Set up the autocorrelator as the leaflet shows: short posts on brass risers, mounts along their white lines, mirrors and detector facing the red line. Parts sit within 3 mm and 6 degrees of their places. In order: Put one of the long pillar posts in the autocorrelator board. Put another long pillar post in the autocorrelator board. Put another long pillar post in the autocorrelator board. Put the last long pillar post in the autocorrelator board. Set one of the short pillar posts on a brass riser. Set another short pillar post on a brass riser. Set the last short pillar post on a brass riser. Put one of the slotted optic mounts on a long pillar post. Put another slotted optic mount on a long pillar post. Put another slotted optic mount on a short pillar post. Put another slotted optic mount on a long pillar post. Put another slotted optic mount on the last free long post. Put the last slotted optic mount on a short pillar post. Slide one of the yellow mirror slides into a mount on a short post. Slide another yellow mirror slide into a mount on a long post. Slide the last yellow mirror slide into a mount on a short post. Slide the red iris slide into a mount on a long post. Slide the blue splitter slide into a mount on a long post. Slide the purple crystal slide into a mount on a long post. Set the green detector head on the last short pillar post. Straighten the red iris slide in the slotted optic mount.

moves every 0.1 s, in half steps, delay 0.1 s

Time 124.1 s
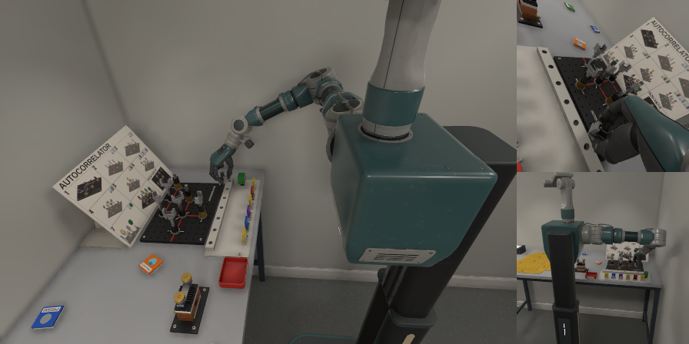C536 R457656459501600500412501453018t515531624i524564625m506564625r490541558l479540553e547571468

R401468467500432500500e359518471
R403474469500432502500e349520456
R415486470500432500500r500501499e352524440
R427494475502436500500
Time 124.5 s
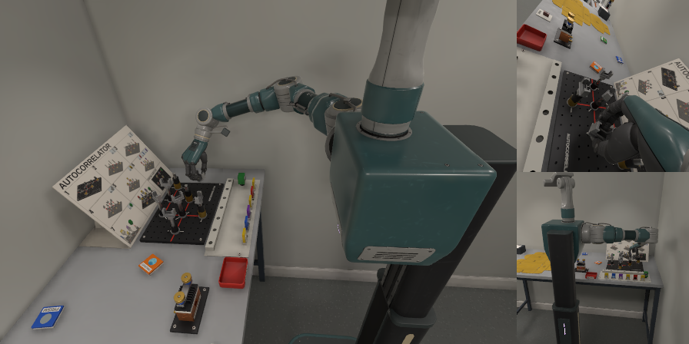C536 R435648453501600500444500417018t515531624i524564625m507564625r490542557l478541552e519575463

R452508482502444502500
R475518488500456502500
R493514495500476500500
R502504498
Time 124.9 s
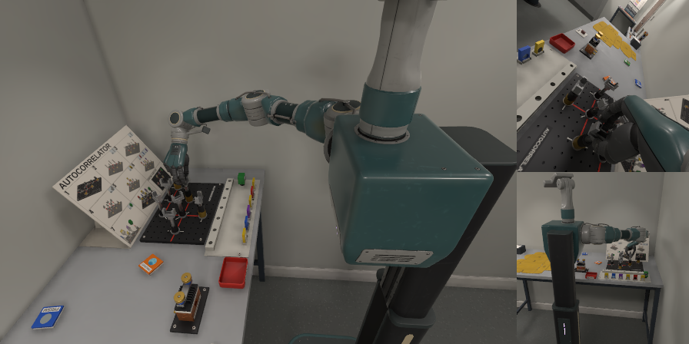C536 R421649448500600500488500401018t515531624i524563625m507564625r490542556l478541551e495581449

R506498499
R506498497502500500500
hold
R502498496
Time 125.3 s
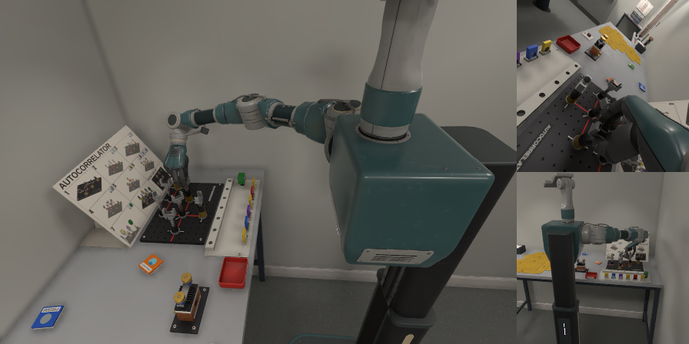C536 R421650449500600500492500400018t515531624i524563625m507564625r490542556l478541551e493581447

R502498498498502500500
R502500498496504500500
R504504498496504500500
R504506498
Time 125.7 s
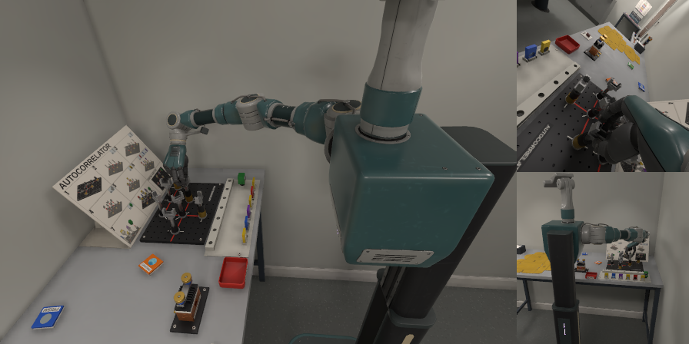C536 R420650449500600499491499400018t515531624i524564625m507564625r490542556l478541551e492582446

R504506496
R504506496
R504508496
R504508496
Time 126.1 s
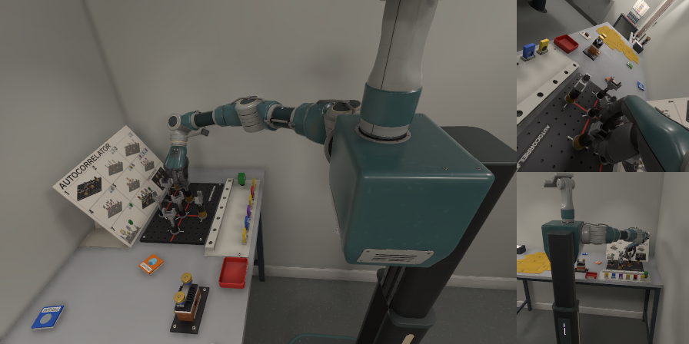C536 R420651449500600498490498401018t515531624i524563625m507564625r490542556l478541551e491583445

R504506496
R504506496
hold
hold
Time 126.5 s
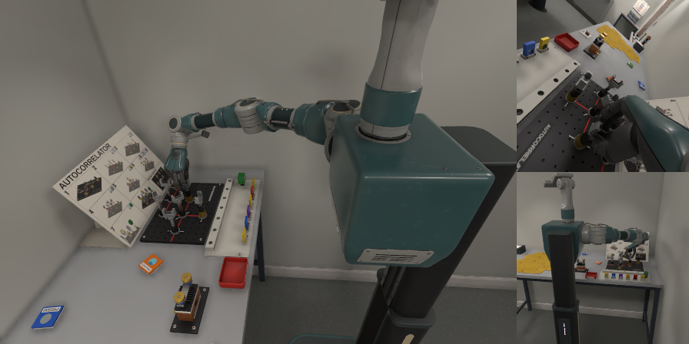C536 R420653449500600498490498401018t515531624i524563625m507564625r490542556l478541551e491584444

Rt501510497l500500499
Rt501505499i499498499m500497499
Rt500499500i500501500m500501500l500500501
Rl500500501
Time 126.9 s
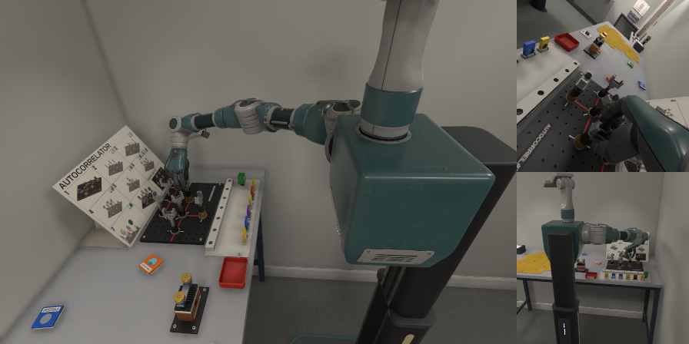C536 R420654449500600498490498401018t516531624i524564625m507564625r490542556l478542551e491584444

Rt500499500i500502500m500502500
Rt500498500i500502500m500502500
R506494497t500497500i500504500m500504500
R506472495500496500500t500497500i500503500
